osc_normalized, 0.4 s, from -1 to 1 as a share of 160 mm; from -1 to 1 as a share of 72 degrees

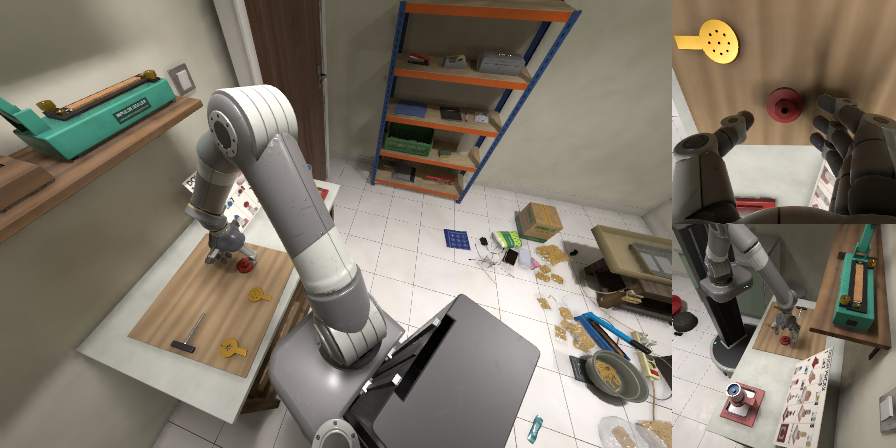R 547 64 882, 0 0 -100, 88 47 0, 81, tips 0 -54 176, 30 51 178, 0 51 178, -30 51 178. Base. Camera -7 104 1627, 44 -43 -79, -71 -71 0

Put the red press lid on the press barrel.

[-0.008, -0.008, -0.225, 0.000, 0.000, 0.000, -0.06, 0.000, 0.000, 0.000, 0.000, 0.000, 0.000, 0.000, 0.000, 0.000, 0.000, 0.000, 0.000, 0.000, 0.000, 0.000]
